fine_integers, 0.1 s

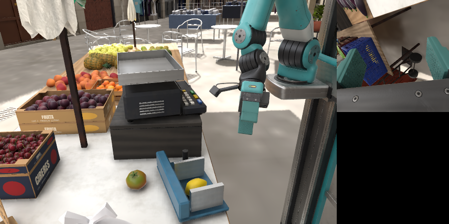R 493 210 334, 24 68 -69, -17 -67 -72, 91. Camera 705 814 653, -1 -91 -42, -100 2 -3
49344,21049,33438,-23212,3217,-2015,9100

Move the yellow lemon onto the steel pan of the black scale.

50807,18904,28387,-24556,1608,-4754,8819
